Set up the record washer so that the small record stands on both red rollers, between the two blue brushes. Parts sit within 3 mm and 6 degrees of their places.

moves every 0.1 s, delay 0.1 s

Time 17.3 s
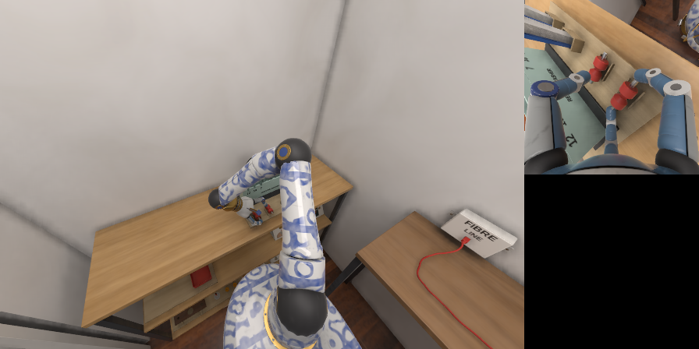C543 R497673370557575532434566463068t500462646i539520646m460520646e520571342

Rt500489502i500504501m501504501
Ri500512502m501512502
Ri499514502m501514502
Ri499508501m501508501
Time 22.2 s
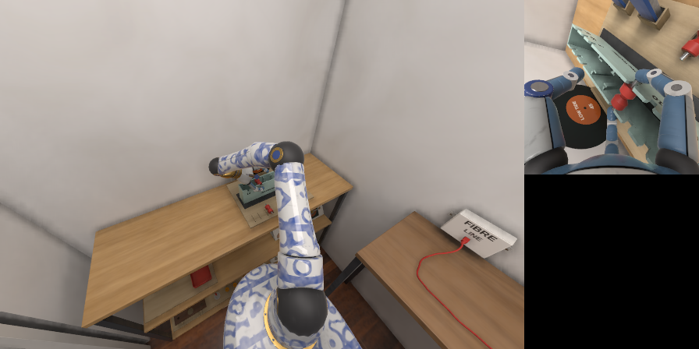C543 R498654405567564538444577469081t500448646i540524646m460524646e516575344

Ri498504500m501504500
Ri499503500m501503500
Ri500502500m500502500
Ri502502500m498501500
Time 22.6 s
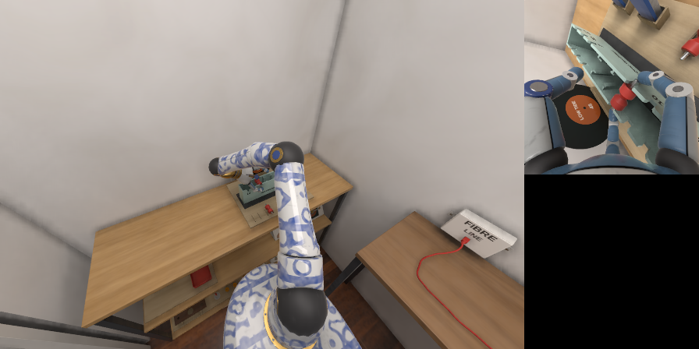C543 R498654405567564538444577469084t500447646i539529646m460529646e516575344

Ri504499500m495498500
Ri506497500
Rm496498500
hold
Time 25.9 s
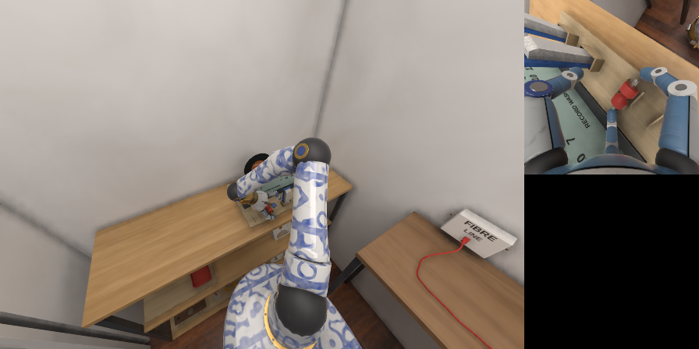C543 R512673378557576531434565462089t500447646i545526646m455527646e532569340

Rt500503500i497498500m503498500
Rt500505500i495497500m505497500
Rt500505500
Rt500505500i496497500m505497500
Rt500501500i500499500m501499500
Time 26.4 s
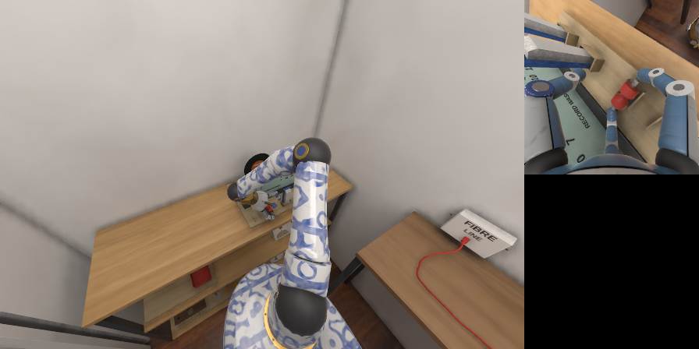C543 R512673378557576532434565463081t500451646i542524646m458524646e532569340

Rt500509499i488493498m512493498
Rt500521496i473485493m527484493
Rt500532490i460477483m540477483
Rt500495501i498503501m501502501
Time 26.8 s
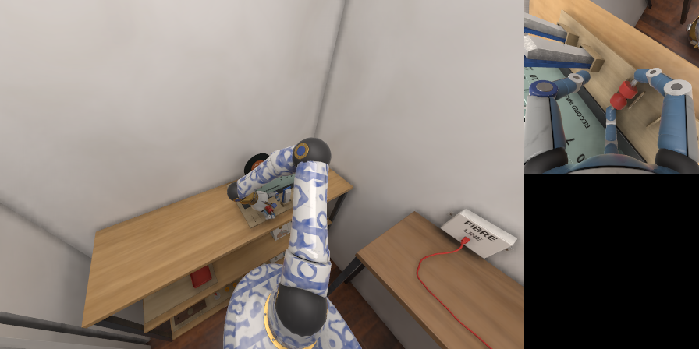C543 R512673378557576531434565462068t500461645i540520646m461520646e532569340

Ri500506501m499507501
Ri500511502m499511502
Ri499507501m501507501
Ri497507500m503507500
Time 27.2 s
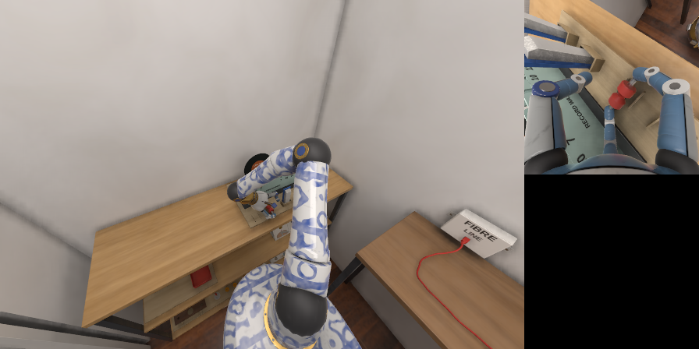C543 R512673378557576531434565463072t500458646i541520647m459520647e532569340

Rm504505500
Ri496503499
Ri496501499m505501499
R500499500i495500499
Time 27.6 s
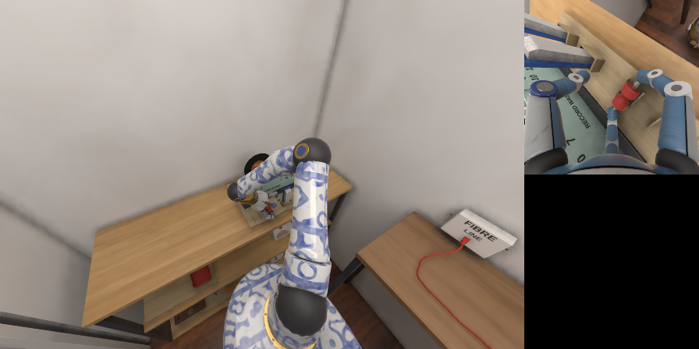C543 R512673378557576532434565463077t500456646i540525647m459525647e532569340

R500495500i495499499m505500499
R500488500m506499500
R501476500501500499500i494497500m506497500e504487489
R502466501501500498500i494497500m507497500
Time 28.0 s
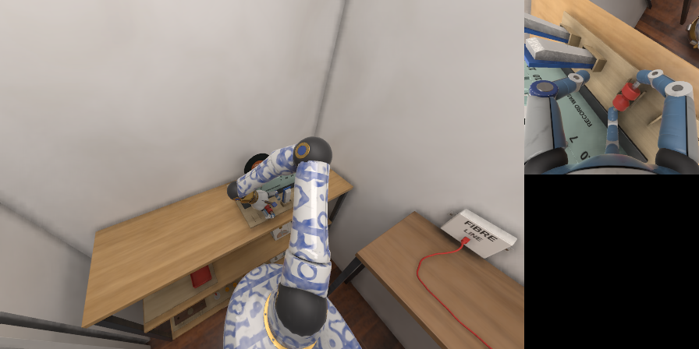C543 R512671378557576532434565463077t500456646i540526646m460526647e532567338

R504457504502500497500i493496500m507496500
R506454511502500496500m507496499
R509457521502500495500m507496499e502486485
R513465533502500495500i492497499m508497499e503496495
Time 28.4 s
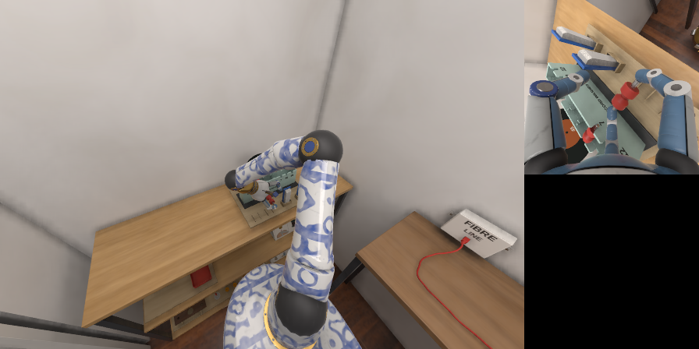C543 R513654380559573534436568464075t500456646i540523647m460524647e533558330

R515476541503500495500e502504505
R515486546503500496500m509498499e500512512
R513496548502500496500i491498499e498519518
R511503547502500497500e496522521
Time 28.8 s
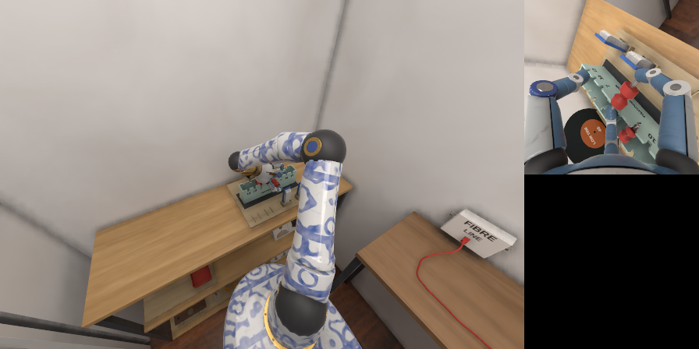C543 R519643397564568535441573466074t500456646i540522647m460522647e534559331

R510506544502499497500i490498499m509498499e496523521
R508506538503499497500m510498499
R506505528
R503503517
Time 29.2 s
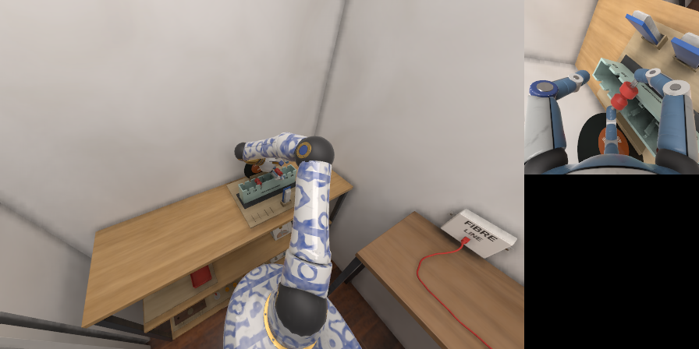C543 R523644415567565536443576468074t500456646i540522647m460522647e532568339

R502501507i489498498m511498498
R500501502
hold
Ri488499498
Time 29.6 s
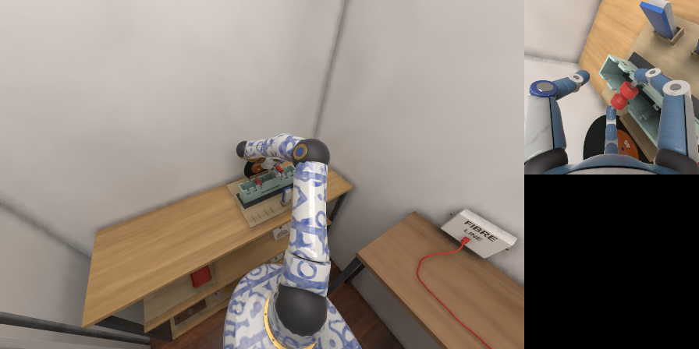C543 R524645419567564537444577468073t500456646i540522647m460522647e532571341

Rm512498498
R500501500
R499503500
R499505500
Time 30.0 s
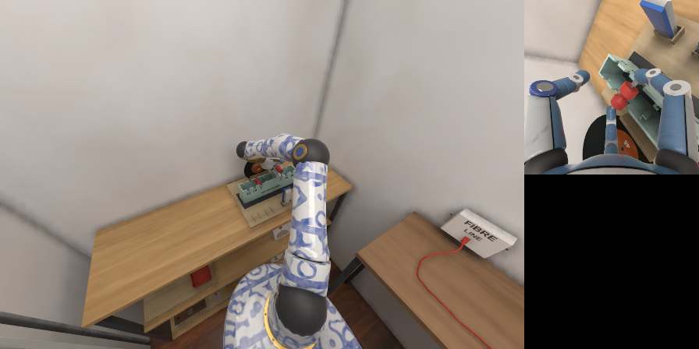C543 R524645419567564538444577468073t500456646i540522646m460522647e532571341

R499507501i487499498m513498498
R500510501
R500511500
R500512499i486498498
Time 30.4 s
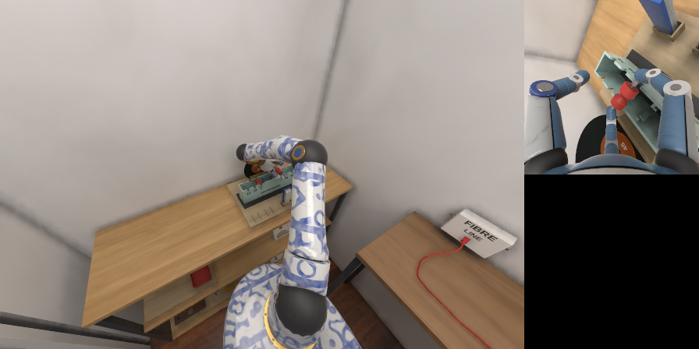C543 R524649420567564538444577468073t500456646i539522646m460522647e531572342

R500512499m514498498
R500511500
R500508500
R500505500i485498498m515498498e503505503
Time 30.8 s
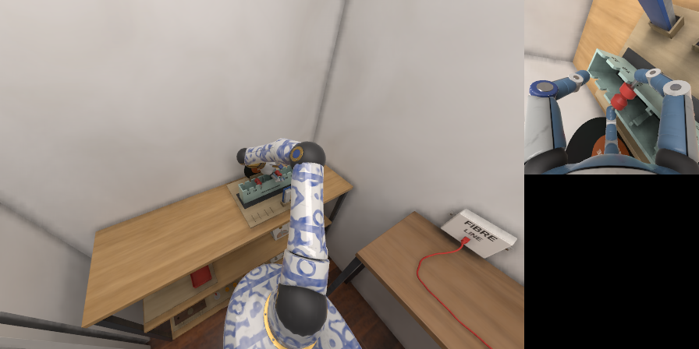C543 R524653420567564538444577468073t500456646i539522646m461522647e531574343

hold
hold
hold
Rm516498498
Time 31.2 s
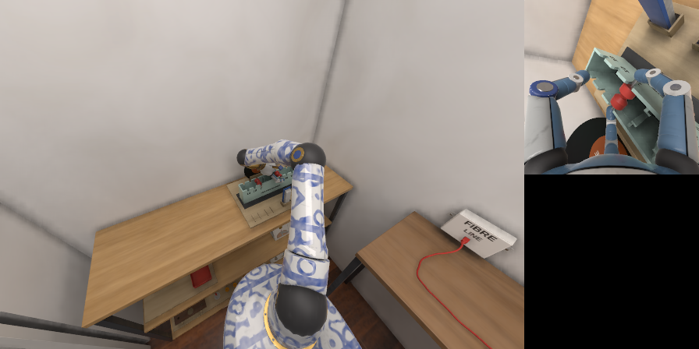C543 R524654420567564538444577468073t500456646i539522647m461522647e531576344

Ri484498498
Rt500498500i485499498m515498498
Rt500492500i491502499m509502499
Rt500491500i493504499m507503499
Ri495505499m505504499
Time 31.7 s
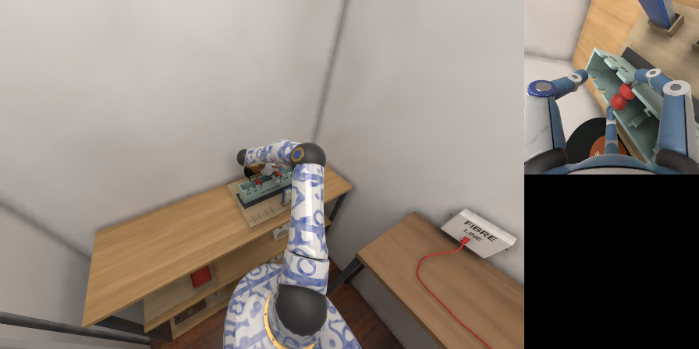C543 R524654420567564538444577468077t500452646i540523647m460523647e531576344

Ri496505500m504504499
Ri497504500
Ri498504500m503504500
Ri499503500m502504500
Ri500503500m500504500
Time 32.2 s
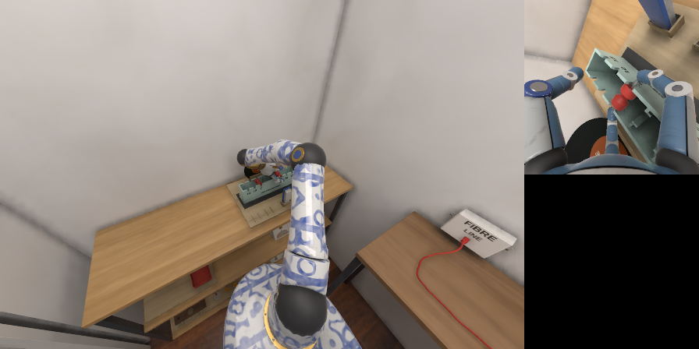C543 R524654420567564538444577468083t500447646i540526647m460525646e531576344

Rm499502500
Ri501501500m498502500
Ri504499500m496499500
Ri505498500m495498500
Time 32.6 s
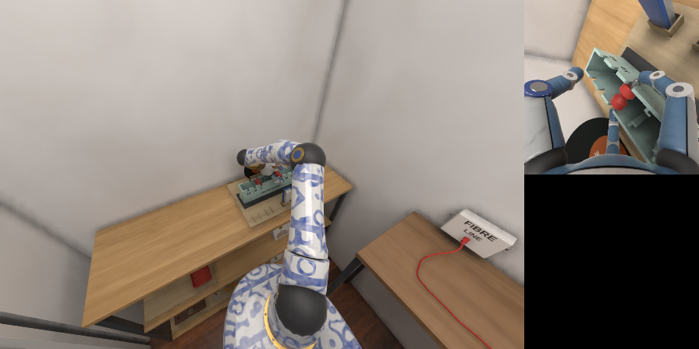C543 R524655420567564538444577468086t500447646i540529647m459529646e531576344

hold
Ri503498500
hold
hold
R500495500
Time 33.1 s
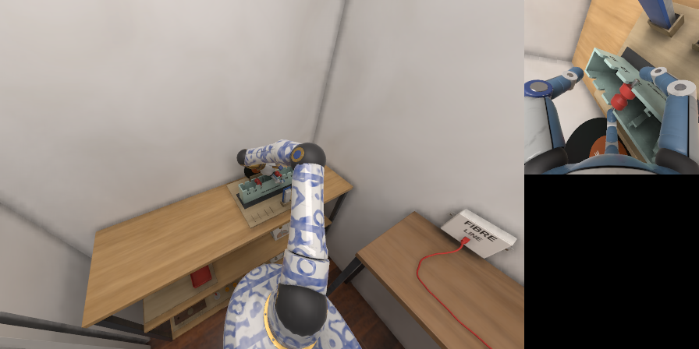C543 R524654420567564538444577468089t500447646i546526647m455527646e531576344

R500489500
R500481499501502501500
R501476497502506502500t500503500i497499500m502498500
R501477493505514504500t500509500i493496500m507495500
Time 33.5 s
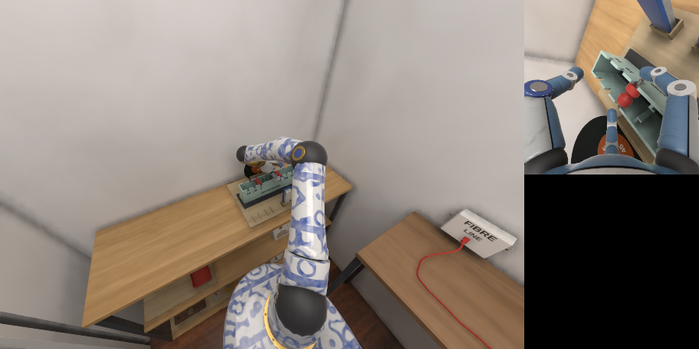C543 R524649419567565537443576470089t500447646i546526647m455527646e531573343

R502481489508522507500t500512500i490494500m510493500
R503485486510529510500t500512500i490494500m511494500e498500500
R503487484511534512500t500512500i489494500m510494500e501503501
R504489483512536512500t500512500i489494500m510494500e502502501
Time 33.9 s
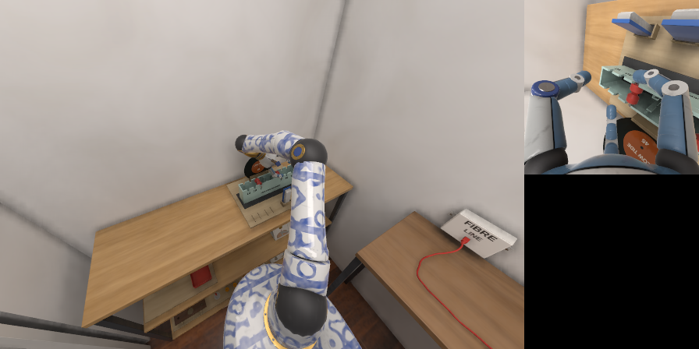C543 R525641414569569522429570502066t500460646i536520647m464520646e530571341

R504489482512537512500t500503499i495497499m505497499
R505489482511536512500t500515495i481489493m519489493
R505491483511536512500t500503500i497498500m503499500
R504494484512536512500t500506499i492496498m507496498
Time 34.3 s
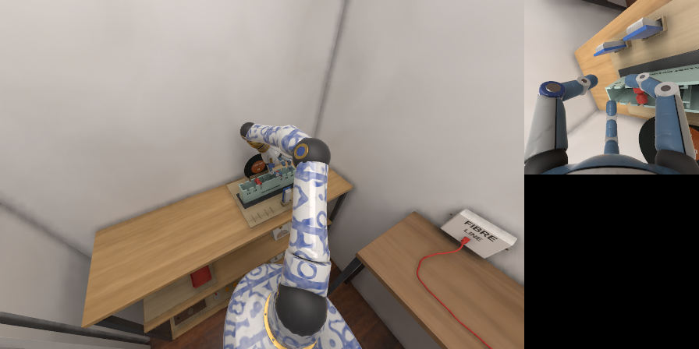C543 R526637406561579500432553551036t500473644i522513644m478513644e532570340

R505498485512536512500t500515495i481489491m518490492e517495493
R505501486512536513500t500497502i504502502m497502502e521495492
R505504487512536513500
R504505487512536513500
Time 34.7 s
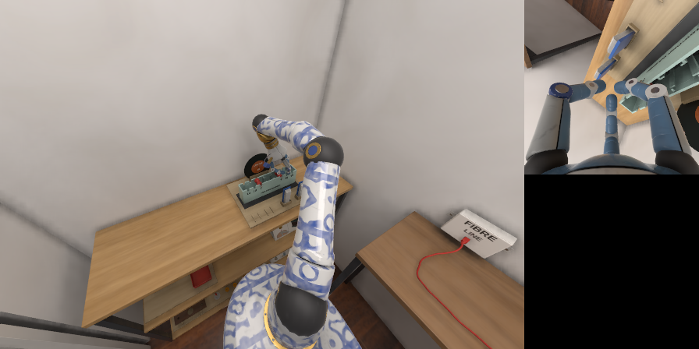C543 R528637399542590488461530587021t500479644i515508643m485509643e538567337

R504505486512536513500m493504502
R505506486512536513500t500499500
R505507487512536513500e523485474
R504509488512535513500e522486473
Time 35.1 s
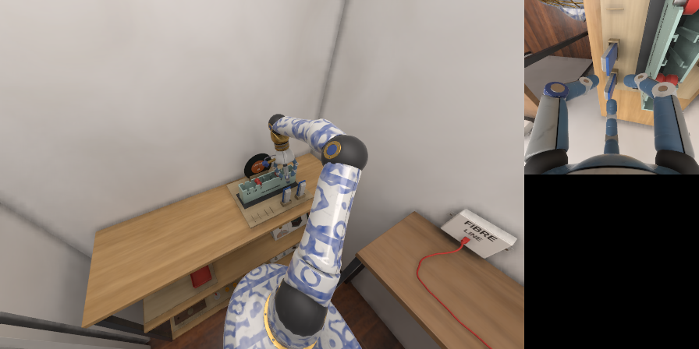C543 R529640393519598489508510599043t500470647i525514647m475515646e546561329

R503511490511531512500
R502511492508524509500
R501509495505516506500
R501505498503508504500
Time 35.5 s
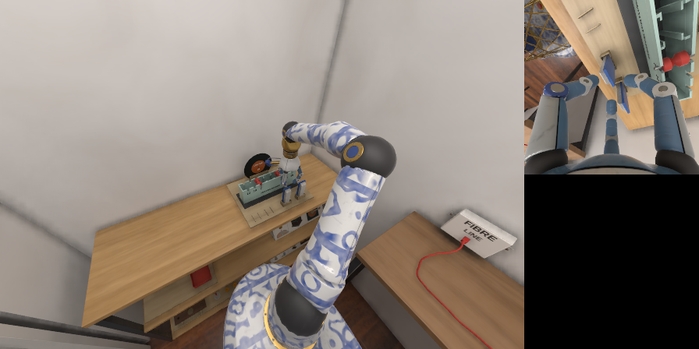C543 R529644390502600498547500588043t500470647i526514647m474515646e553556319

hold
R500500500
hold
R500501500
R500506500
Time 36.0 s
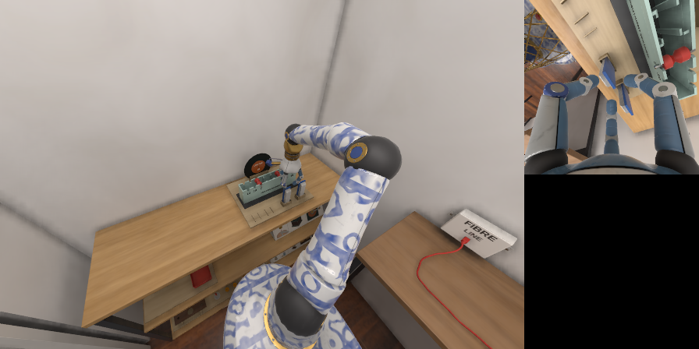C543 R529645390500600500551500586043t500470647i526514647m474515646e554555317

R500511500500500499500
R499516500
R499517500
R500515500
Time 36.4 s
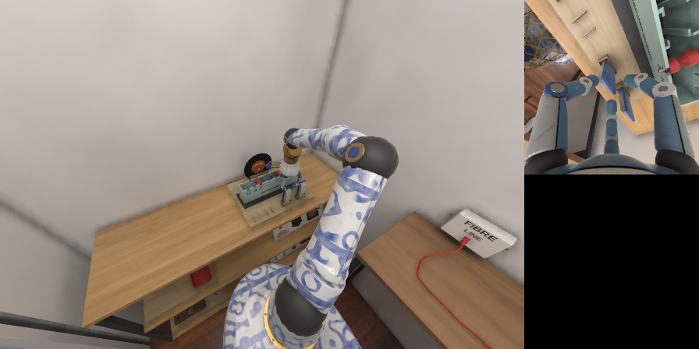C543 R529650390500600500551500586043t500470647i526514647m474515646e554556319

R500511500
hold
R500501500
hold
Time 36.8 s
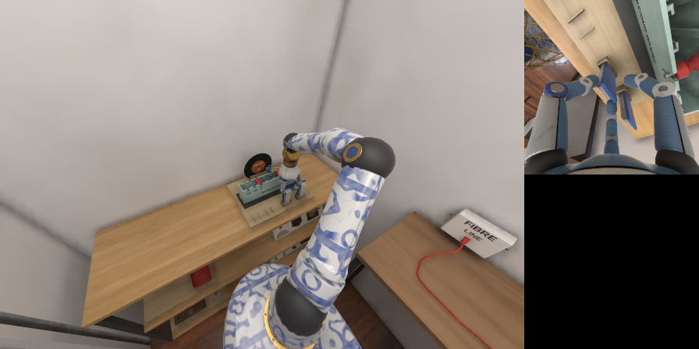C543 R529654390501600500551500586043t500470647i526514647m474515646e554557320

Rt500505500i495498500m504498500
hold
Rt500505500i495497500m504498500
Rt500505500i495497500m504498500
Rt500505500i495497500m504498500
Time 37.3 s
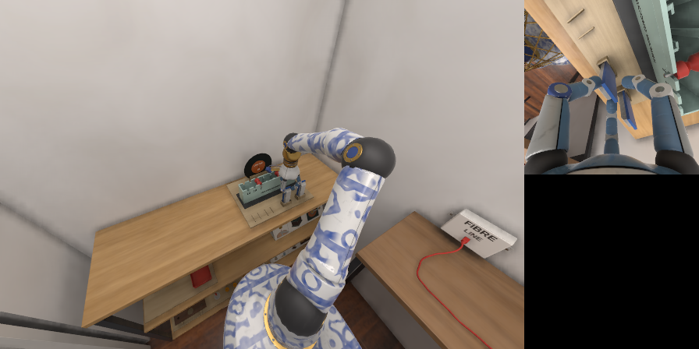C543 R529654390500600500551500586034t500475647i521513647m478513646e554557320

Rt500501500i495497500m501499500
Ri495497500m499500500
Ri495497500
Ri495497500
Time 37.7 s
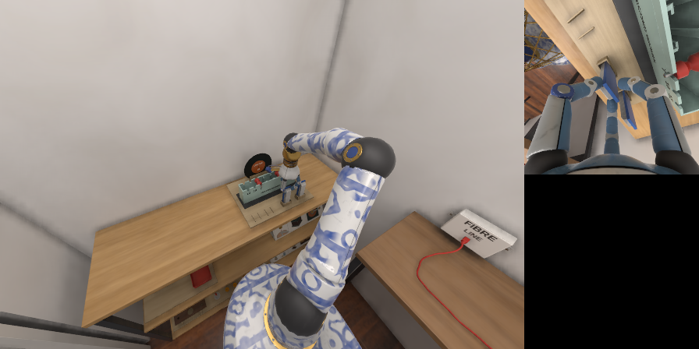C543 R529654390500600500551500586028t500477647i516509647m479513647e554557320

Ri495497500
Ri495497500
Ri495497500
Ri494497500
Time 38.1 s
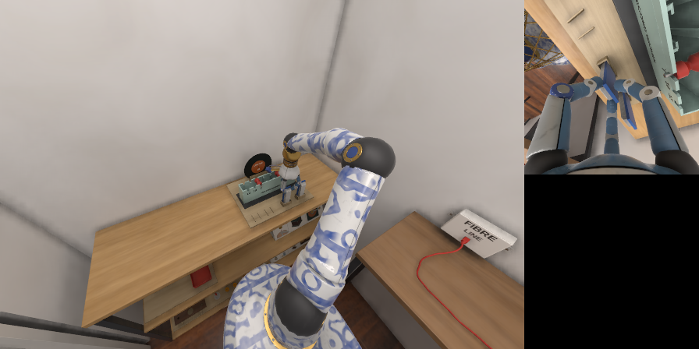C543 R529654390500600500551500586025t500477647i511506647m478514647e554557320

Ri494497500
Rt500514494i484491489m516490492
Rt500526486i472484473m532481479
Rt500535477i464479458m541476466
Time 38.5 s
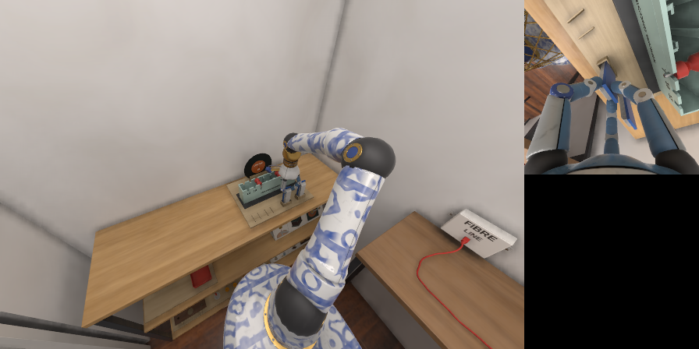C543 R529654390500600500551500586020t500478647i505503648m478513647e554557320

Rt500533479i465480461m540478468
Ri466480462
hold
hold
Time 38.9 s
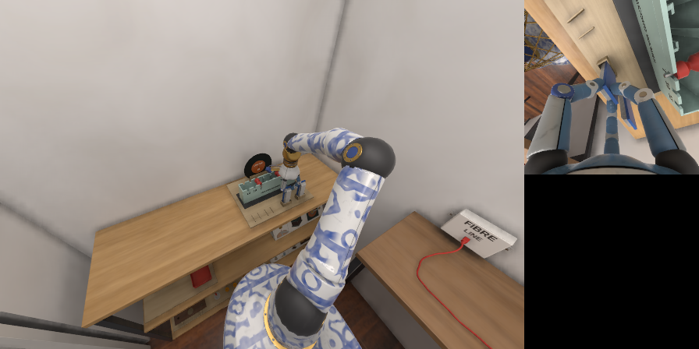C543 R529654390501600500551500586016t500480645i504503645m480512645e554557320

R500496500e503501499
R500490500
R500482500
R498473501
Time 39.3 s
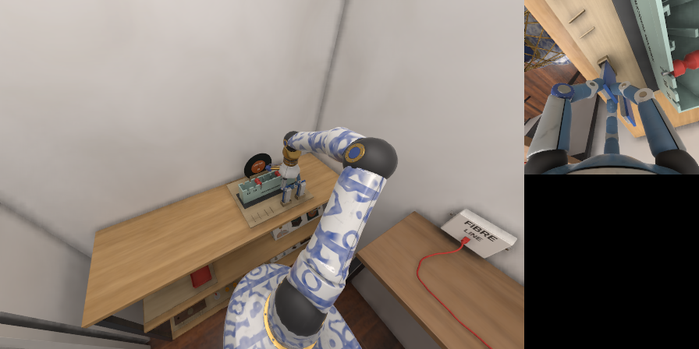C543 R529651390501600500551500586015t500480645i504503645m481512645e555557320

R495463504t500527483i464479460m536480470
R492456508499501500500
R486455514e489499506
R479459522e487506516
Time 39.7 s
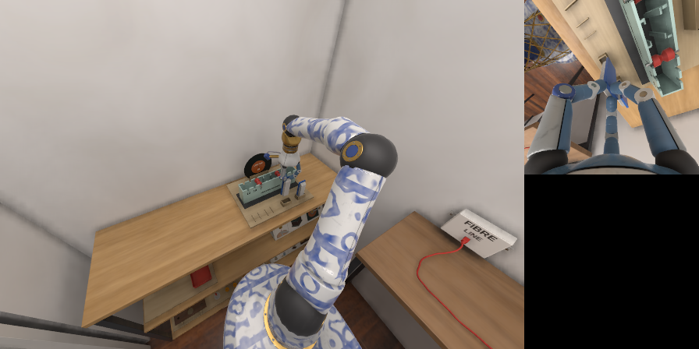C543 R527635392501600500551500586013t500483644i505503646m482510645e551553317

R472470531e482515529
R466482538
R465494539500501500500
R468501535m537481470
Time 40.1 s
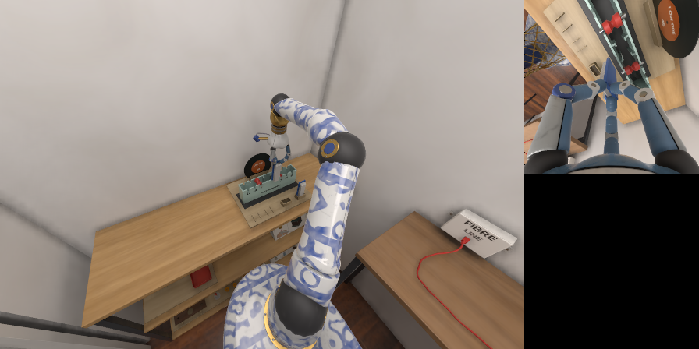C543 R514623405500600499551501586013t500483644i505503646m482510645e544559328

R477503525
R485504516
R493503508
Rt500525485i466480463m535482473
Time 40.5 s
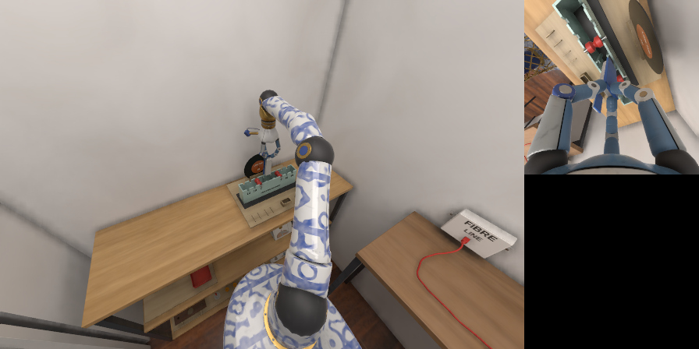C543 R506625415500600499552501586013t500483644i505503646m483511645e533568339

Rt500520489i471482471m530486480
Rt500518491i472483474m528487482
R500499500
R501498499500498498500i471483473
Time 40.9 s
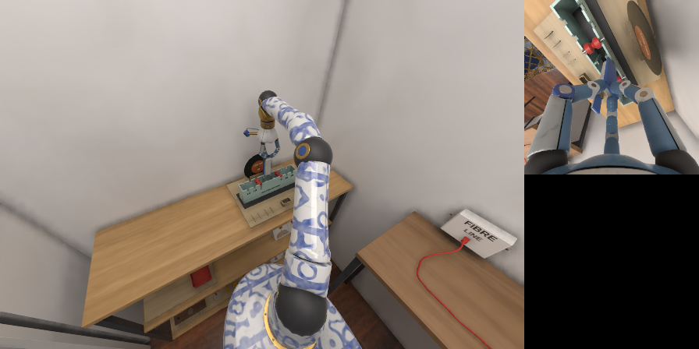C543 R505625415500600499552500586013t500483644i506503646m483511645e533569339

R501497498500496496500
R501500498500497497500
R500503499
R501505500
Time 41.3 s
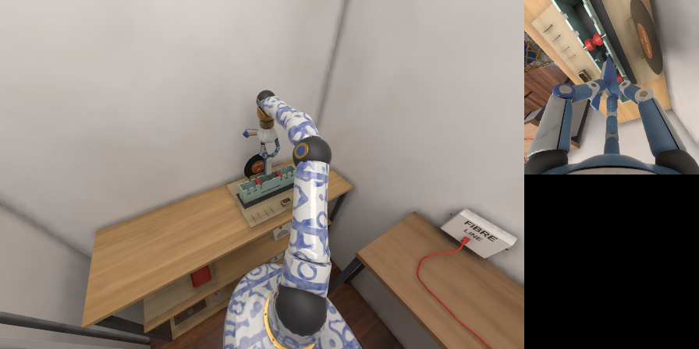C543 R506625415504600500548498587013t500483644i506503646m483511645e532568339

R500506500
R500506500
R500506500
R500505501
